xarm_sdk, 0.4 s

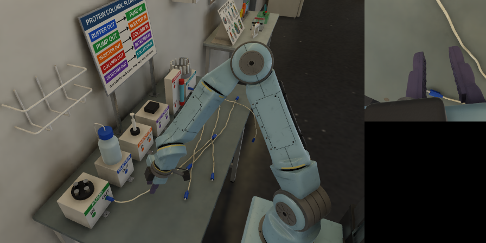R 499 59 95, 29 23 -93, 68 -73 3, 27. Base. Camera 192 491 821, 31 -70 -64, -92 -39 -2
arm.set_servo_cartesian([498.7, 59.1, 95.4, 178.0, -21.8, 43.5])
arm.set_gripper_position(317)
base.move(0.0, 0.0, 0.0)

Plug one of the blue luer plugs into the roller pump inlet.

arm.set_servo_cartesian([452.7, 7.9, 90.1, 175.2, -22.1, 68.1])
base.move(0.0, -0.1, 0.0)
